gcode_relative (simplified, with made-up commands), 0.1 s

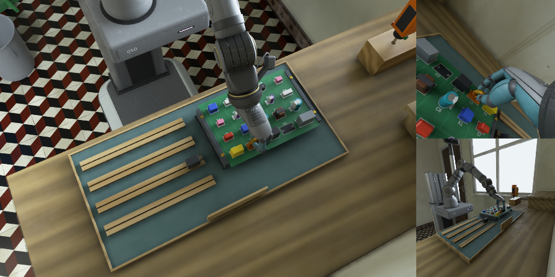R 559 106 74, 1 1 -100, 100 -4 1, 5, tips 12 30 104, 21 47 105, 6 48 104. Base. Camera 778 -122 796, -34 17 -92, 44 90 1

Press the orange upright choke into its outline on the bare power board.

G91 G1 X0.0 Y0.0 Z0.0 A0.0 B0.0 C0.0 S0.0
